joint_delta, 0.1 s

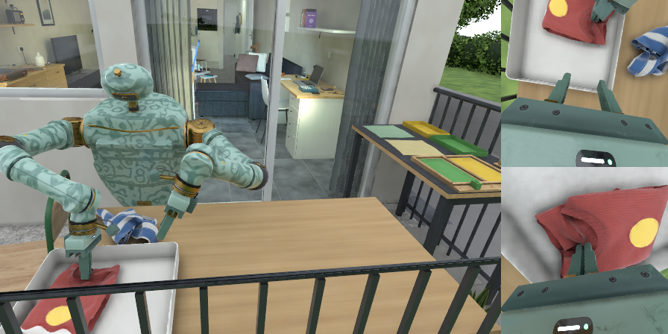R joints 117 13 -110 86 -118 82 -40, 611 -34 817, 28 -1 -96, 96 3 28, 3. L joints 89 42 -48 95 130 -116 -2, 590 181 954, 14 -46 -88, -99 -4 -13, 51. Torso joints 175. Base. Camera 1263 360 1461, -90 6 -43, 5 100 4

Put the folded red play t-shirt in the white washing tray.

R500501500500500500499499 B500500500
